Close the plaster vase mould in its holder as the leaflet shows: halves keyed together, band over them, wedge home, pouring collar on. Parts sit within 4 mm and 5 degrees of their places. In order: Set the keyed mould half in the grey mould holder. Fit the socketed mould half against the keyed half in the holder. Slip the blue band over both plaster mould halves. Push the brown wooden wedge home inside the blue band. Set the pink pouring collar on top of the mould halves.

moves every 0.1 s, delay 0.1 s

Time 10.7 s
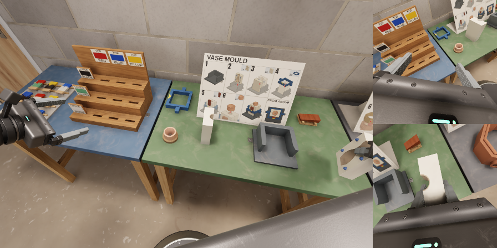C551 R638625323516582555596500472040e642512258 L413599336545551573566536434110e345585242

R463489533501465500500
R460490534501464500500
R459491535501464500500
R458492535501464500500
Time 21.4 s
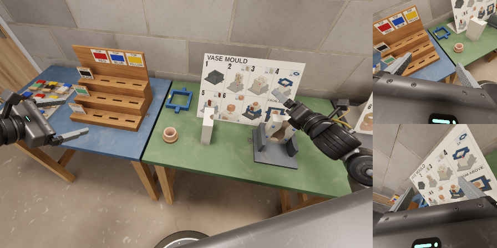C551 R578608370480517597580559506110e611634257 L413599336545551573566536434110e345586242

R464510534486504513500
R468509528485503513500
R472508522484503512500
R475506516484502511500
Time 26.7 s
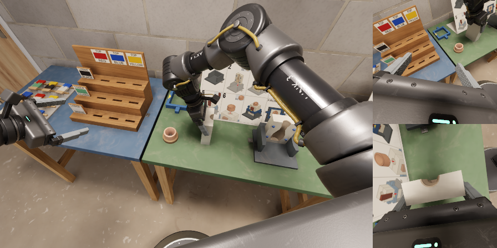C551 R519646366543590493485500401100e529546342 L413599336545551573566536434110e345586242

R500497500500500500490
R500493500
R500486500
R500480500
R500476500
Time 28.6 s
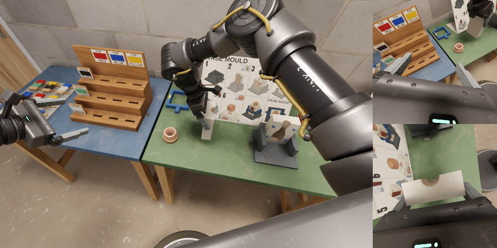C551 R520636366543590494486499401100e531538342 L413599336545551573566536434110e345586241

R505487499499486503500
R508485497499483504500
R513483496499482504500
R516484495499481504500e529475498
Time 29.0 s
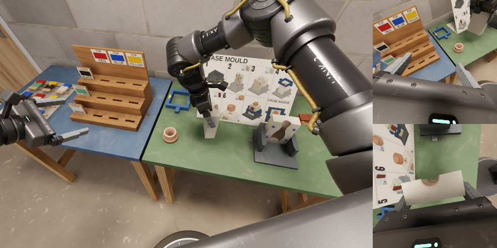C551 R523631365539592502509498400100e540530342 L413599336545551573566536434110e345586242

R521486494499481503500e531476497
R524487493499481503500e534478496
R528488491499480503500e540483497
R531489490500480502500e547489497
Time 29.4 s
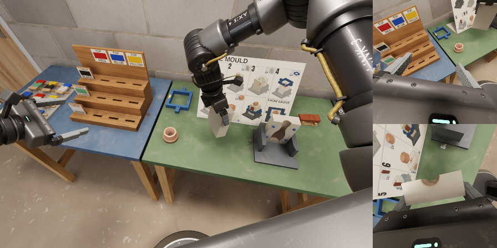C551 R532626363532594511536498407100e554521341 L413599336545551573566536434110e345586242

R534490489501480501500e549493496
R535492489501481501500e547493493
R538493489500481500500e547492490
R539495487501481500500e554500489
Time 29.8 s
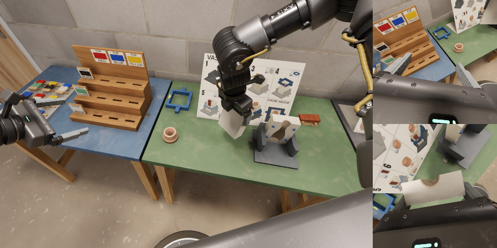C551 R547623359526594520561500420100e574518339 L413599336545551573566536434110e345586241

R541496486501480500500e560507486
R542497486502480500500e560509482
R543499486502481499500e558509478
R543500486503481498500e559511473
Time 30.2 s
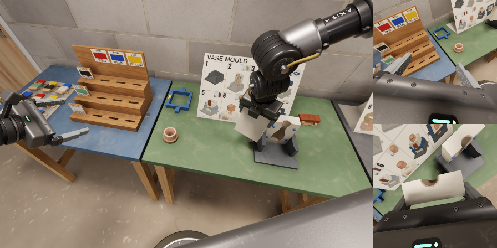C551 R564623353519594530581502441100e598522332 L413599336545551573566536434110e345586241

R542502486503481498500e561516467
R542504486503480498500e564524460
R541506486503481497500e567537454
R539506487503482497500e562542448
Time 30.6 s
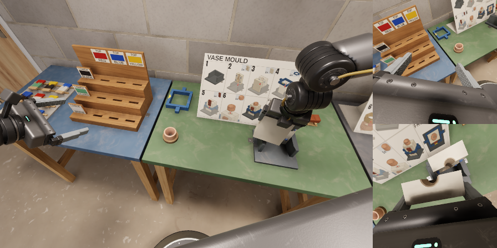C551 R581625348512592538594502465100e625532316 L413599336545551573566536434110e345586242

R530506489503486498500e547536452
R521503493503490498500e532529462
R510501496e516518480
Re506506492
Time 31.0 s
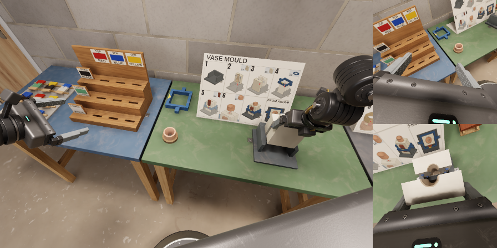C551 R590627345509590543598500480100e639545301 L413599336545551573566536434110e345586242

R499499500500500500500
hold
hold
R500507500501499500500
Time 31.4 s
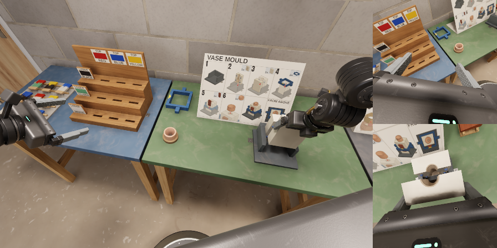C551 R591627345509590542598500480100e639545301 L413599336545551573566536434110e345586241

R500517502
R501527504e501517501
R501531505e500522502 Le500501500
R502528507e500519501
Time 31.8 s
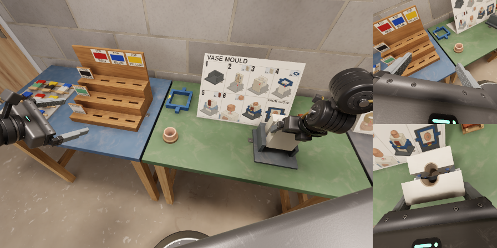C551 R591637347508590543598500481100e639551302 L413599336545551573566536434110e345586242

R502519509e500513501
R501509510e500510500
R501503509e500506500
R501499506
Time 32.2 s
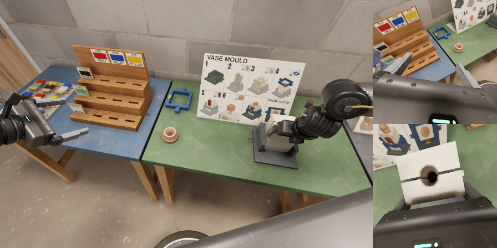C551 R592643351508590543598500481100e639556302 L413599336545551573566536434110e345586242

hold
hold
hold
R500499502501500500510
hold
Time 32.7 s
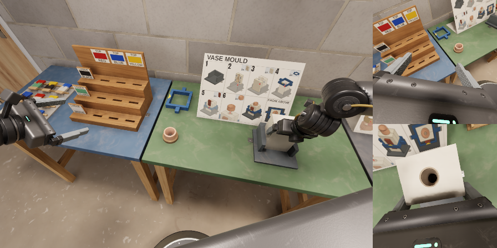C551 R592643351508590543598500481100e639555302 L413599336545551573566536434110e345586242

hold
hold
R500494500
R500483499
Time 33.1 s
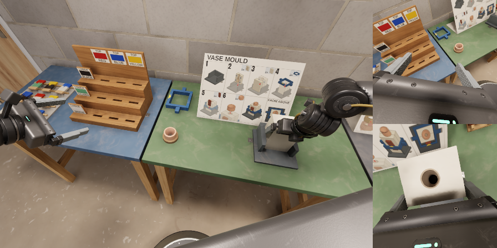C551 R592642352508590543598500481110e639555302 L413599336545551573566536434110e345586242

R500470499
R500459499
R497453501
R493453503e495477506
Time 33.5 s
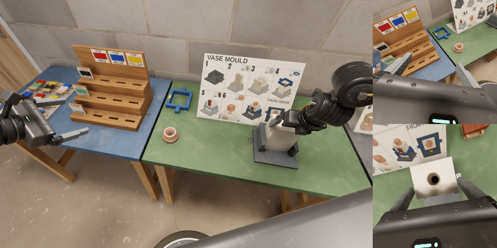C551 R591627352508590544598501481110e640551300 L413599336545551573566536434110e345586242

R481467508501500499500e483469522
R465489515502500499500e467467541
R453506521503500499460e452475555
R449512523504500499460e444484557
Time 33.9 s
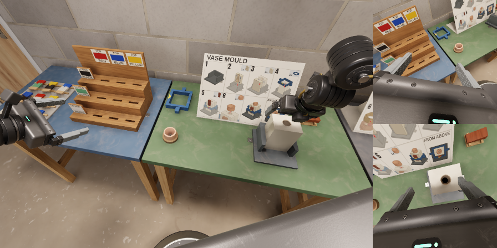C551 R579620357509588546598501481110e628539315 L413599336545551573566536434110e345586242

R449513522504500499460e442491552
R450512521504500499464e440494546
R450512520504500500500e437491539
R450513521504500500500e436492533
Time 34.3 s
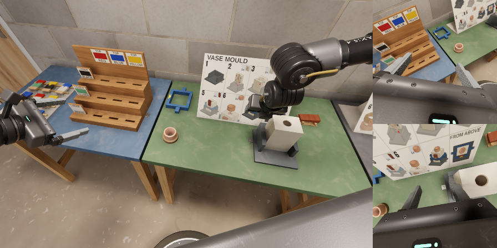C551 R558626366510586551598500480060e603536334 L413599336545551573566536434110e345586242

R449512522504500499500
R449512521504500499500
R450512520504499499500
R451512521504499500500
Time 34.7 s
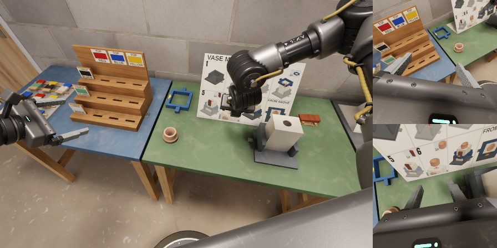C551 R538631374511582555598500480060e578538344 L413599336545551573566536434110e345586242

R450512521504500500500
R449513521504500500500
R449513521504500499500e445516504
R450512522504500499500e449514500
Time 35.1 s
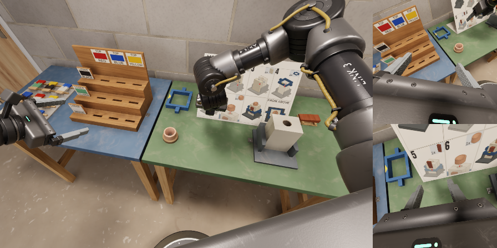C551 R517636383512579560598500480060e556544347 L413599336545551573566536434110e345586242

R450512522505499499500e450516497
R450512521505499500500e453520495
R452511521504500500500e456523493
R453511521504500500500
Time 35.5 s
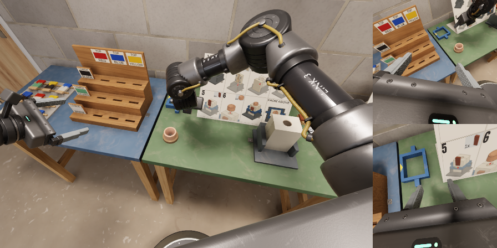C551 R496641392513576564598500480060e536552345 L413599336545551573566536434110e345586242

R460510518504500499500
R469507514
R481504509
hold
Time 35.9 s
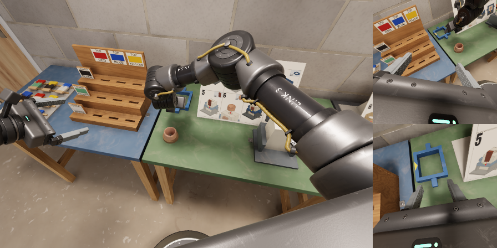C551 R483645397514574566598500480060e523559341 L413599336545551573566536434110e345586242

R500500501501499500500
hold
hold
hold
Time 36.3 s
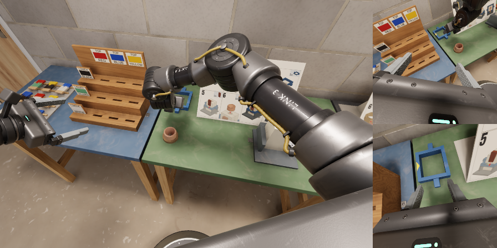C551 R483645398513573567598500481060e522559341 L413599336545551573566536434110e345586242

hold
R501508503
R501516507
R502526511
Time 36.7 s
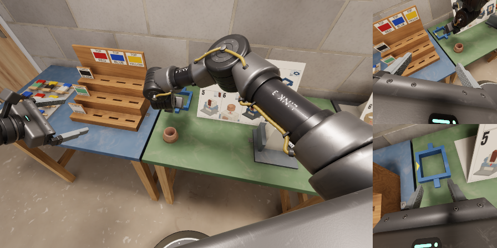C551 R483648399513573567598500481060e522561340 L413599336545551573566536434110e345586242

R502530513500501500475
R503531512
R502526510e500527495
R502520508e502523496
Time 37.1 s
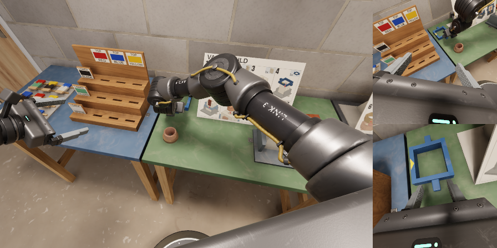C551 R483659404514573567598500480044e520572338 L413599336545551573566536434110e345586242

R503516506e504517497
R501508503
R500503501
hold
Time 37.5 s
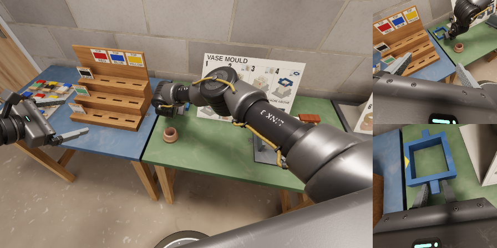C551 R484664405514573567598500480035e520577337 L413599336545551573566536434110e345586242

R500500500
hold
R501500500500500500465
hold
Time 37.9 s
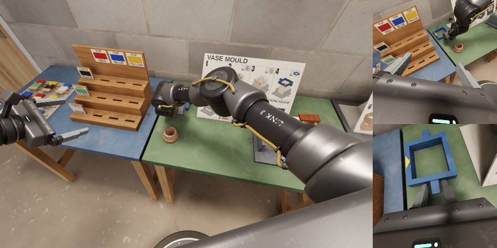C551 R484664406514573567598500480035e520577337 L413599336545551573566536434110e345586242

hold
hold
hold
hold
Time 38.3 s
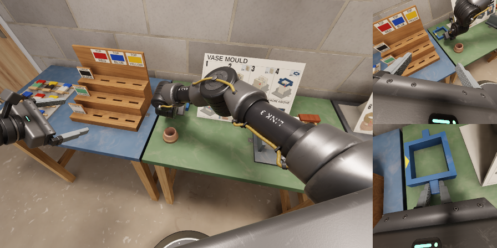C551 R484664405514573567598500480022e520577337 L413599336545551573566536434110e345586242

R500497500
R500492500
R500484500
R500476500
R500473500
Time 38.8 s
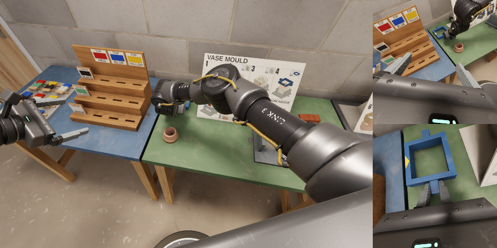C551 R484660405514573567598500480022e522573338 L413599336545551573566536434110e345586242

R500476500
R500483500
R500491500
hold
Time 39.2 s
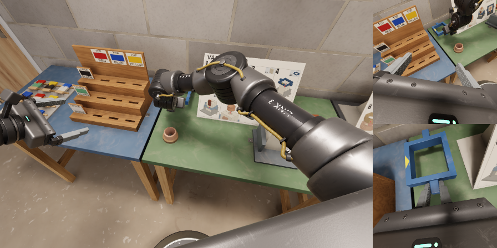C551 R484652405514573567598500480022e523568340 L413599336545551573566536434110e345586242

hold
R502489496501496500500
R504476490501491500500
R508461484501486500500
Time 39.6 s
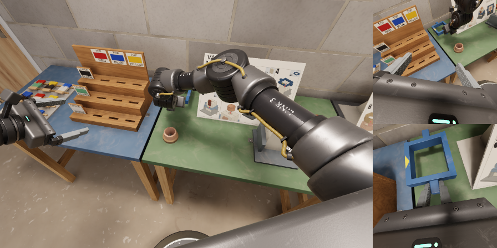C551 R484649404511573567599500484022e528563342 L413599336545551573566536434110e345586242

R512454479500483500500e546454513
R518450477500482500500e553450509
R524453475500481500500e559454505
R530457474500481500500
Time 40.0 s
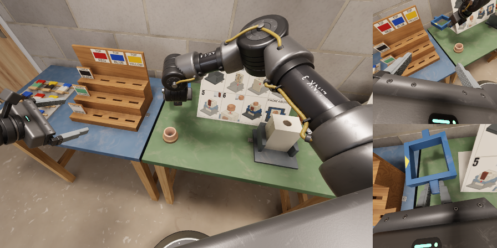C551 R490631396495573568600500507022e549545347 L413599336545551573566536434110e345586242

R535461474500481500500
R540466475500482500500
R544471475500483500500
R547475475500483500500
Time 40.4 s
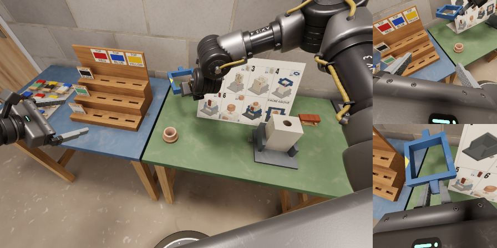C551 R504616386477573565594500533022e579534343 L413599336545551573566536434110e345586242

R549479476500483500500
R551483477500484501500e584504461
R552486478500484501500
R554489478500484500500
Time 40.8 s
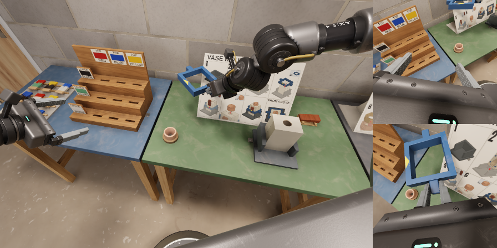C551 R524609376463573557584500554022e612535328 L413599336545551573566536434110e345586241

R555492478500485500500
R555495480501486501500
R555498481501485501500
R555501482500485500500
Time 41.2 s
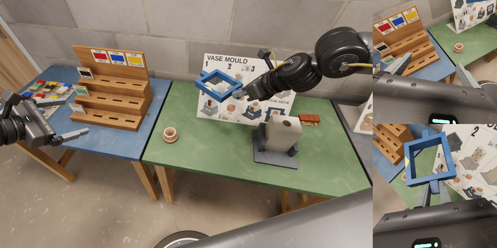C551 R546606368452573548571500571022e637546305 L413599336545551573566536434110e345586242

R556504483500486500500
R556507484500486500500
R556510485500486500500
R556513486500486500500
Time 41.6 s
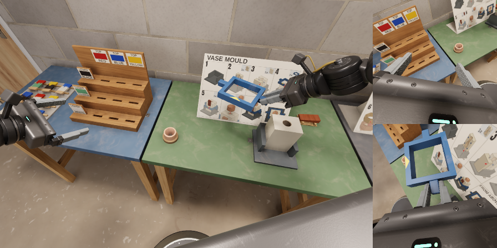C551 R569608361443573537554500584022e648555285 L413599336545551573566536434110e345586242

R556516487500486500500
R555519488500486501500
R554521490501487500500e502508492
R553524491500487500500
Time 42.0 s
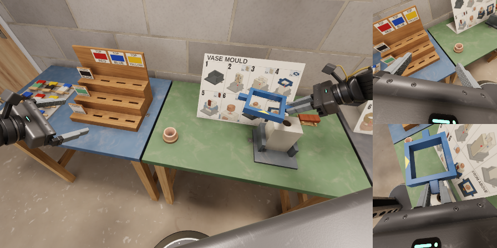C551 R591615356436573524536501593022e650559277 L413599336545551573566536434110e345586242

R549523492500488500500
R539520493500490500500
R529514495500493500500
R515507498500496500500
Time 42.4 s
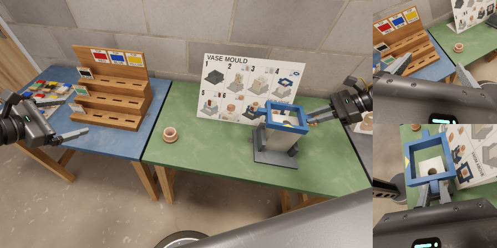C551 R609623353433573514521500598022e649558281 L413599336545551573566536434110e345586242

R505502499
hold
hold
hold
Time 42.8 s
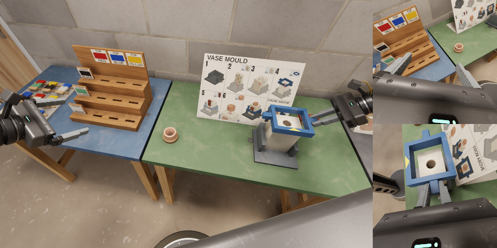C551 R611625352433573513519500598022e649557282 L413599336545551573566536434110e345586242

R501507500
R501514501
R500521500500500501500
R500525500
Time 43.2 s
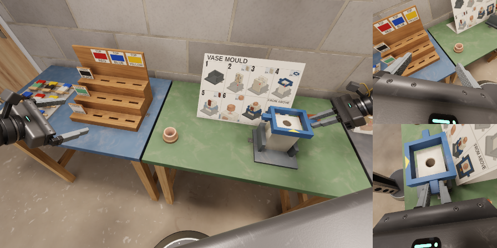C551 R612628353433573513519500598022e648558283 L413599336545551573566536434110e345586242

R500529499
R500530499
R500528498
R500524497
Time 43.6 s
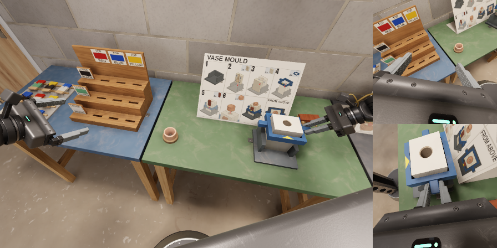C551 R612640352432573512519501598022e647558286 L413599336545551573566536434110e345586242

R499518496
R499513497
hold
R500502499
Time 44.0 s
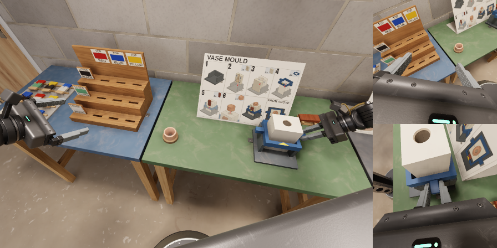C551 R611647352432572513519500598022e647559287 L413599336545551573566536434110e345586242

hold
hold
R500502499500499500516
hold
hold
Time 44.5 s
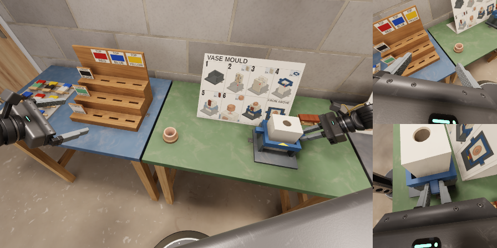C551 R611647351432572513519500598029e647559288 L413599336545551573566536434110e345586242

hold
R504495498500500500514
R512487497
R522479497499503500500
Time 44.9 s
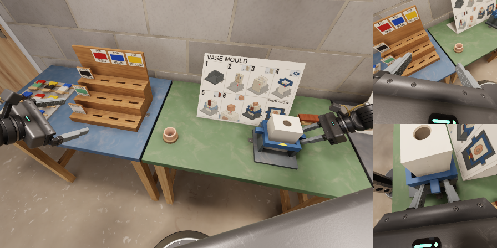C551 R612646351432572512518500598052e647559286 L413599336545551573566536434110e345586242

R530473496497506500500
R531476497492513501500
R525486501487521503500
R519496504484528503524
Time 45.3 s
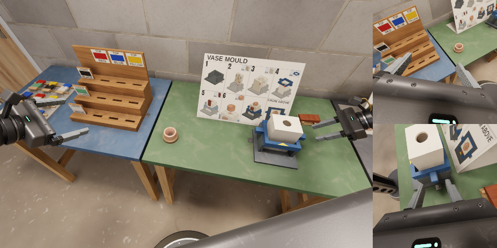C551 R624637350433573516531507595052e648559282 L413599336545551573566536434110e345586242

R516500504483530503500
R515501504483530503500
R515501504483530503500
R516502504483530503500
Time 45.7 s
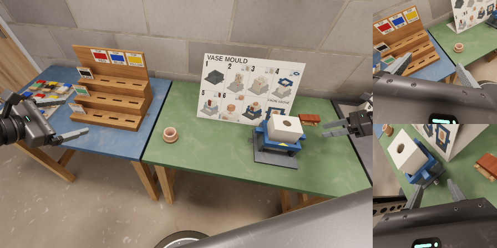C551 R630637352439575525565530569075e650559277 L413599336545551573566536434110e345586242

R516501504483530503500
R516501504483530503500
R516501504483530504500
R516502503483530504500
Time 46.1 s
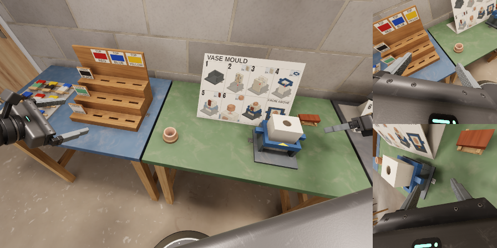C551 R637638353447579531585545528076e650560276 L413599336545551573566536434110e345586242

R516502503482530503500
R516502503482530503500
R516502503483530503500
R516502502483530503500
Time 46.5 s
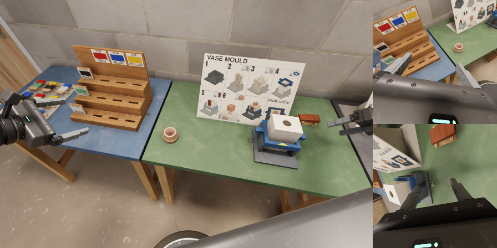C551 R644639355457585531583551478076e650559278 L413599336545551573566536434110e345586242

R516502502483529502500
R515502502482530503500
R515502501482530503500
R515502501483530503500
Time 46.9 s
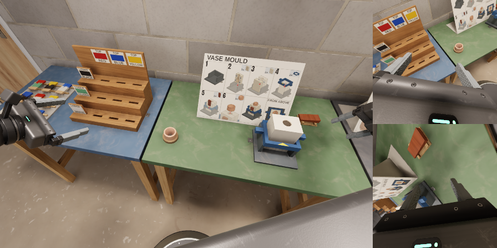C551 R650639355465590526563543435076e648558284 L413599336545551573566536434110e345586242

R515502501483530503500
R515501501483530503500
R515501501482530503500
R514502501483529503500e479498539
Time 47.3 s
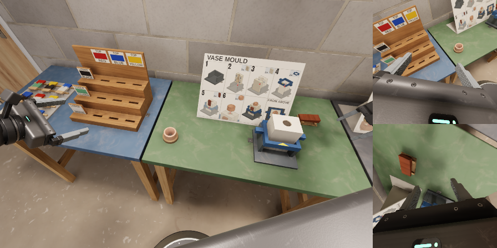C551 R656640356470594517527526407076e643557296 L413599336545551573566536434110e345586242

R514502501483528503500e472502547
R512501501485524502500e469508546
R509500501489518501500e473514537
R505500501493511500500e482512523
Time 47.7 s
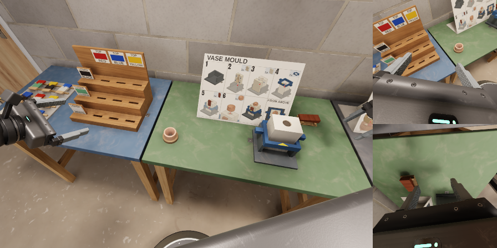C551 R662640356471595507489504401076e632559313 L413599336545551573566536434110e345586242

R503500500497505500500
hold
hold
hold
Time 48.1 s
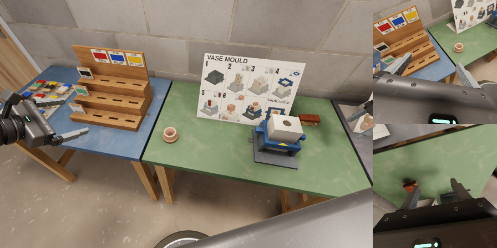C551 R663641356471596505482500402076e629561315 L413599336545551573566536434110e345586242

B501500500
B509500500
B524500500
B539500499
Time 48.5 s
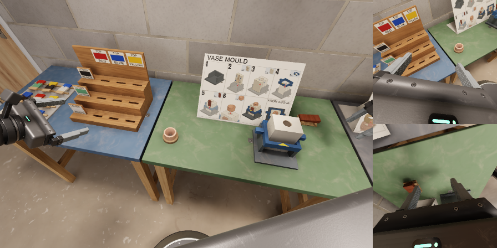C551 R663640357471596505483500402076e629561319 L413598337545551574566536435110e344586245

B550500499
B555500499
B552500499
B542500499
